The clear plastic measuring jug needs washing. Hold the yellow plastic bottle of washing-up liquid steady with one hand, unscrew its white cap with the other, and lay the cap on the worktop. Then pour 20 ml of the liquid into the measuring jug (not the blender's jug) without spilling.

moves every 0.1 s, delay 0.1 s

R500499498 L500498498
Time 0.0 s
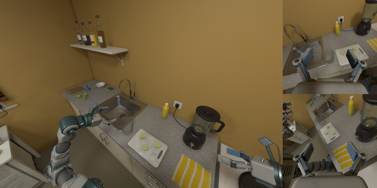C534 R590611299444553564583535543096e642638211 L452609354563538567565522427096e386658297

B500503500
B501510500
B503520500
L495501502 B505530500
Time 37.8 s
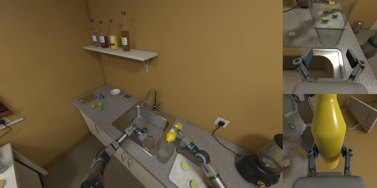C534 R560658357444503583506401508058e617675239 L522696349574537444440500420096e433683317

hold
hold
hold
hold
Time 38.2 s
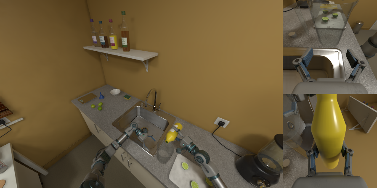C534 R560658357444503583506401508058e617675238 L522696349574537444440500420096e433683317

hold
hold
hold
R500497498501500499500
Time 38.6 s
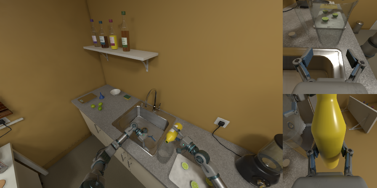C534 R560658357444503583506401508058e617675238 L522696349574537444440500420096e433683317

R500498498502500498500
hold
hold
hold
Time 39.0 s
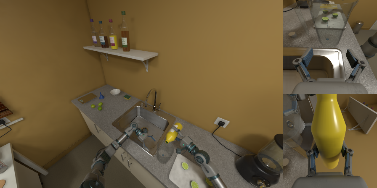C534 R560658357444502583505400506058e617675238 L522696349574537444440500420096e433683317

hold
hold
hold
hold
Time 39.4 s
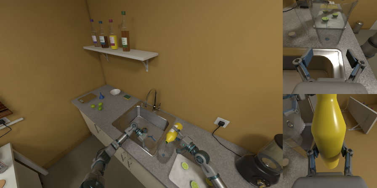C534 R560658357444502583505400506058e617675238 L522696349574537444440500420096e433683317

hold
hold
hold
hold
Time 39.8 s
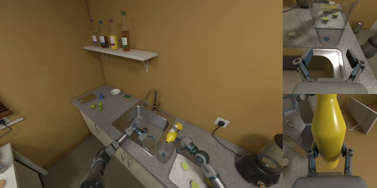C534 R560658357444502583505400506058e617675238 L522696349574537444440500420096e433683317

hold
hold
hold
R499497498499500498500
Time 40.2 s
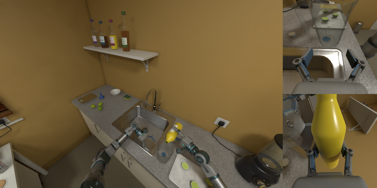C534 R560658357444502583505400506058e617675238 L522696349574537444440500420096e433683317

R499497498498500496500
hold
R500498498500500499500
hold
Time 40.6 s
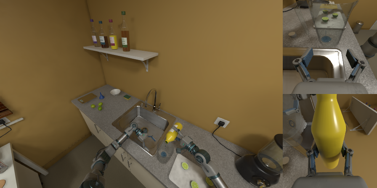C534 R560658357444506583501400508058e617674239 L522696349574537444440500420096e433683317

hold
hold
hold
hold
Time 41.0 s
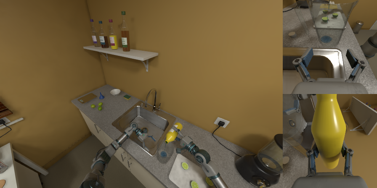C534 R560658357444506583501400508058e617674239 L522696349574537444440500420096e433683317

hold
hold
hold
hold
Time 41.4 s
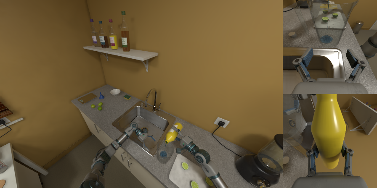C534 R560658357444506583501400508058e617674239 L522696349574537444440500420096e433683317

hold
hold
hold
hold
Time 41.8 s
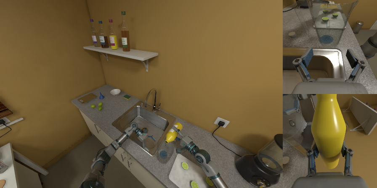C534 R560658357444506583501400508058e617674239 L522696349574537444440500420096e433683317

hold
R500497498502500502500
R500497498503500503500
hold
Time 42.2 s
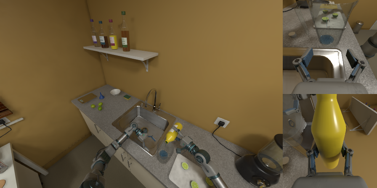C534 R560658357444505583502400507058e617674239 L522696349574537444440500420096e433683317

R500497499501500501500
hold
hold
hold
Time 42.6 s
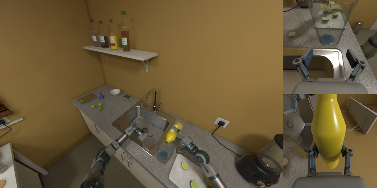C534 R560658357444502583504400505058e617675239 L522696349574537444440500420096e433683317

hold
hold
hold
hold
